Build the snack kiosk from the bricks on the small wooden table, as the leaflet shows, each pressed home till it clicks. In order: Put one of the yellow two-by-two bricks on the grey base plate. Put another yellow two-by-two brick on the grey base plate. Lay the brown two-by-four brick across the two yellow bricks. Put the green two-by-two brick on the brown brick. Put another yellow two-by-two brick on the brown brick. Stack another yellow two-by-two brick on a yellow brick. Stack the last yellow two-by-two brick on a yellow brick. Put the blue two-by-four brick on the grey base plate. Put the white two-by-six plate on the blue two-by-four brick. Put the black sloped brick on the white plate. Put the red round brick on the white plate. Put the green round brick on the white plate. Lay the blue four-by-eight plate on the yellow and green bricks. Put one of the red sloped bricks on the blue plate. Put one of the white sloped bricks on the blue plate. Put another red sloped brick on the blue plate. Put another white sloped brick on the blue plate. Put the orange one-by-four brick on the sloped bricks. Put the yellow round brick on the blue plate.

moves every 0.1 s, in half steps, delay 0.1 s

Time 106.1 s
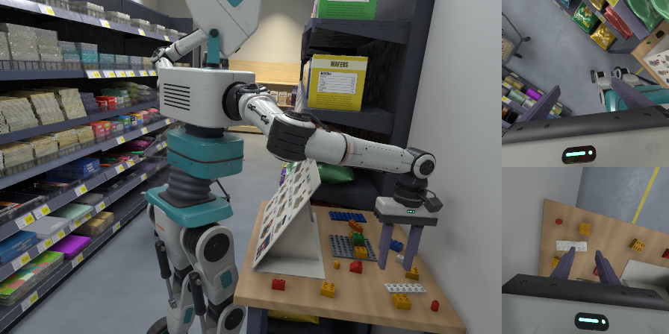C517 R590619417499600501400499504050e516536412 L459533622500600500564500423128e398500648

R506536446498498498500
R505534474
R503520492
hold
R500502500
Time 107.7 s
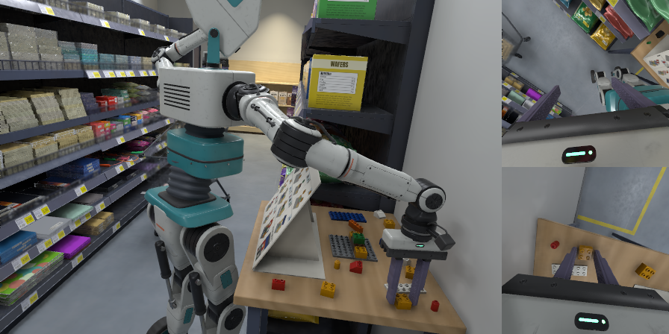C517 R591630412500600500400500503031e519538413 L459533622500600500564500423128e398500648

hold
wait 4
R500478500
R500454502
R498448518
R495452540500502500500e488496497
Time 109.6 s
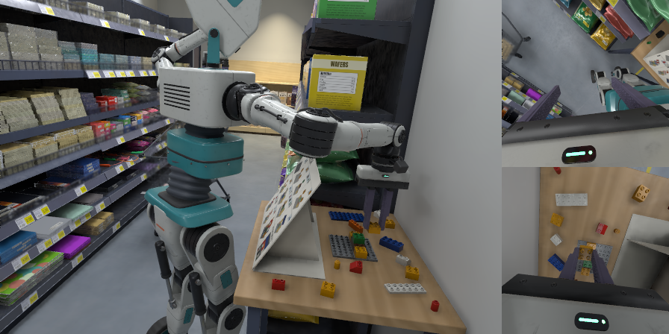C517 R587607466500600499401500511031e534533417 L459533622500600500564500423128e398500648

R495540596
R495554576502502500500
R499554546
R500546520502502498500
R500528504
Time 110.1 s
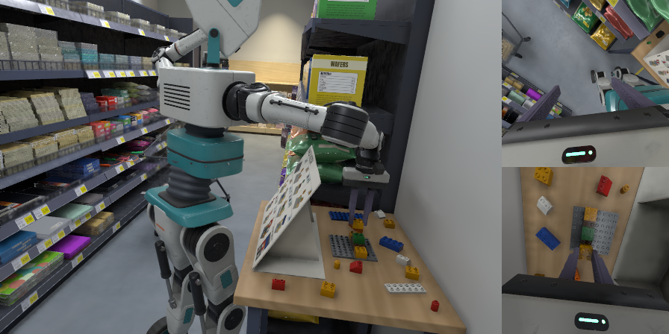C517 R586619486499600499401499514031e548530426 L459533622500600500564500423128e398500648

R500510500
R500504498
hold
hold
hold
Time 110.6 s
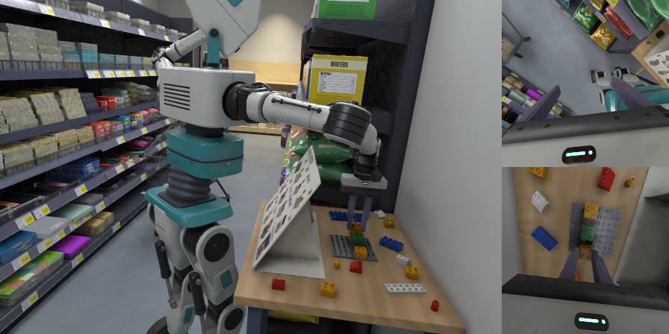C517 R586622487500600500401500514031e548530426 L459533622500600500564500423128e398500648

R500504500
R502508500
R502512500
R500514502
hold
R500510500
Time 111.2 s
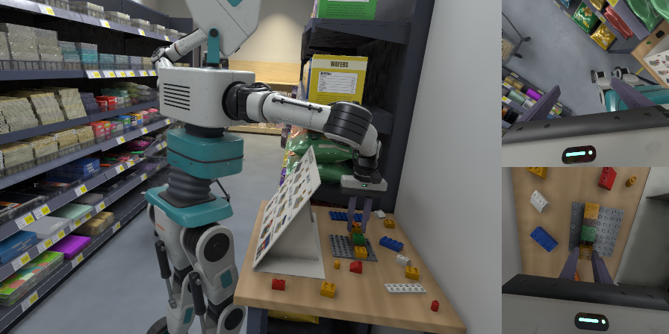C517 R586624487501600500401501515031e549530427 L459533622500600500564500423128e398500648

hold
hold
R500512500
R500516500
hold
R500516500
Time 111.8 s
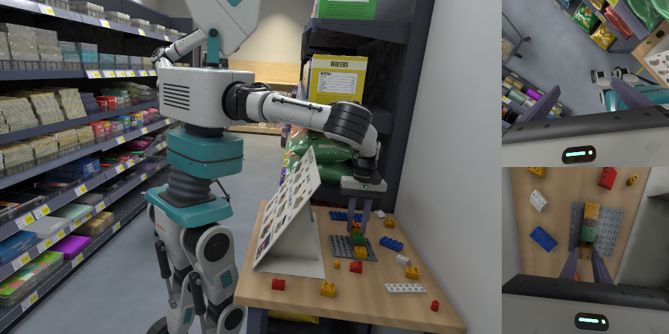C517 R586624487500600500401500514031e549530427 L459533622500600500564500423128e398500648

hold
hold
R500508500
R500502500500500500510
R500500500500500500509
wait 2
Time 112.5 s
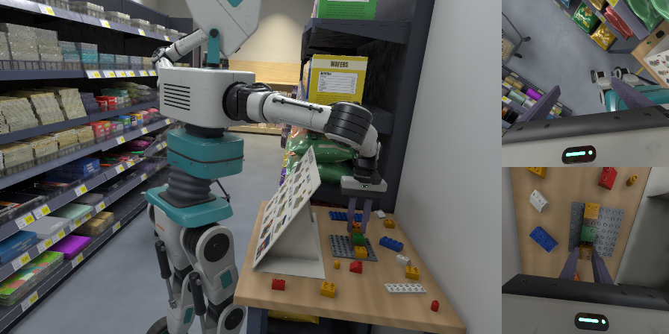C517 R586624487500600500401500515041e549530427 L459533622500600500564500423128e398500648

R500496500500500500509
R500474500
R500454498500498500500
R508456485500488500500
R518470470500474502500
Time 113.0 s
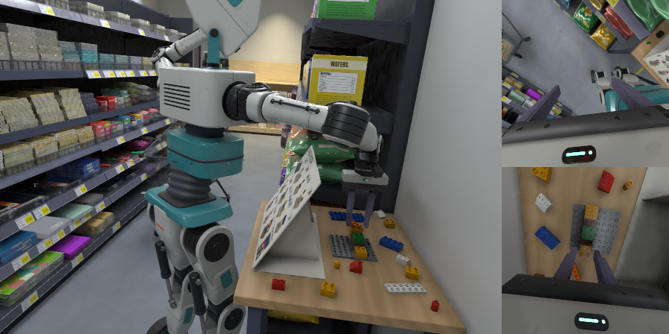C517 R587616485501600500401501511050e546530425 L459533622500600500564500423128e398500648

R528486449500458502500
R536494434500444500500e472510483
R539500424500438500500e474510483
R541502426500438500500e483506490
R541506426498438500500e487504492
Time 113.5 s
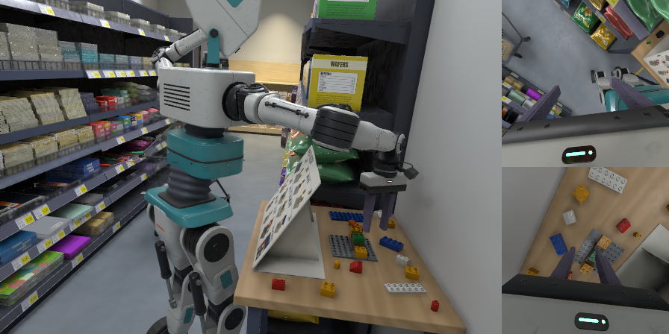C517 R597614468499600501408500461050e540531421 L459533622500600500564500423128e398500648

R541508424498436498500
R541510424500436498500
R541512426500436500500
R538518430498440500500
R533526437498446498500
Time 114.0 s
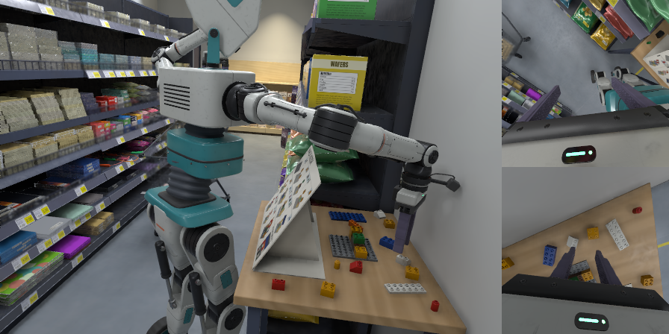C517 R607618447499600501445500417050e540531421 L459533622500600500564500423128e398500648

R523534456498462498500
R513536475498480500500
R507522491
R502508498
hold
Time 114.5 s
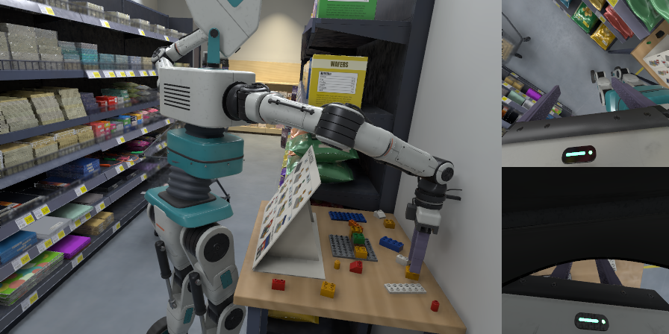C517 R611624441500600500461500408050e543530423 L459533622500600500564500423128e398500648

hold
R500514500
R500528502500498500500
R500528502
R502520500500500498460
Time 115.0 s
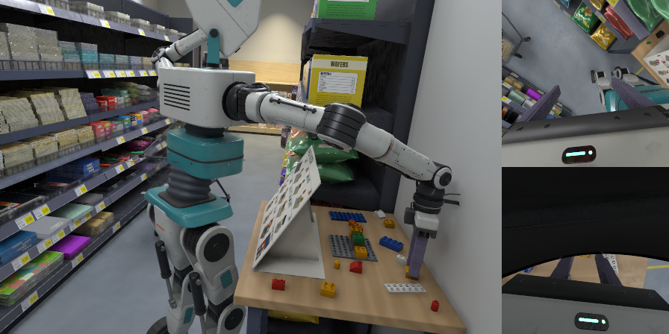C517 R611629441500600500462500407050e545530424 L459533622500600500564500423128e398500648

R500512500500500500460
R500506500500500500460
R500502500500500500460
R500500500500500500490
R500500500500500500490
R500500500500500500490
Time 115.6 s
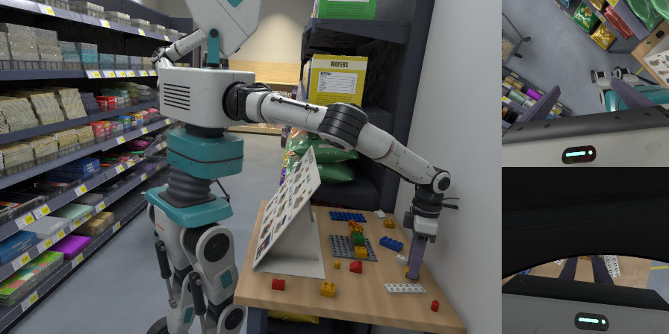C517 R611630441500600500462500407031e546530424 L459533622500600500564500423128e398500648

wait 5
R493484505
R484466512500496500500
R460462530500490500500e461510475
R438466545500486500500
R425468558502482500500
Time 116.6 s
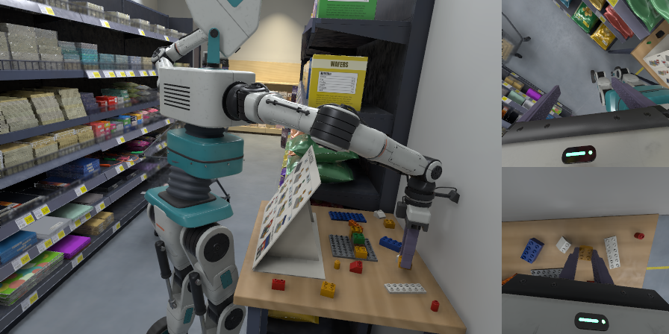C517 R603623447501600500468500405031e537532419 L459533622500600500564500423128e398500648

R416470563502480502500
R418478561500480502500e464504484
R427488554500482502500e473506489
R451508539502488502500
R473524521502494502500
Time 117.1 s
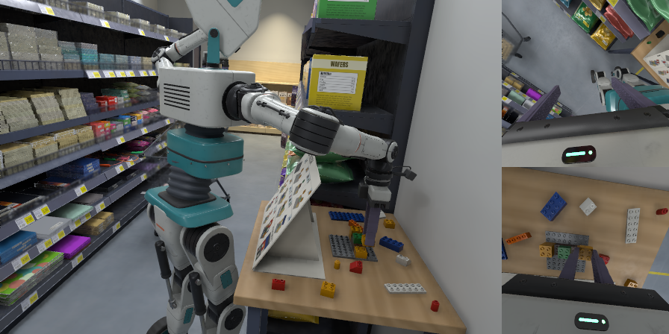C517 R584619462501600500484500401031e528532415 L459533622500600500564500423128e398500648

R491522509
R498510502500498500500
R498504498
hold
R500502500
